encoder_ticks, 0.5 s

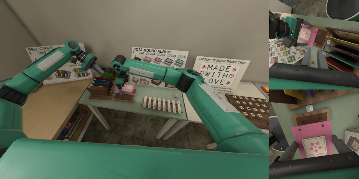R joints 76 2 -82 82 -105 95 -5, 560 115 892, 1 0 -100, 99 -11 1, 99. L joints 67 54 -60 86 121 -89 30, 598 264 991, -21 -69 -69, -5 72 -70, 18. Torso joints 605. Camera 133 5 1391, 64 4 -77, 6 -100 0
2918,2068,1113,2977,852,3131,1986,99,2813,2657,1368,3031,3422,1031,2388,18,605

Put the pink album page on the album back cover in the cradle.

2906,2053,1102,2953,840,3113,1979,94,2811,2760,1371,3082,3359,1084,2532,18,605
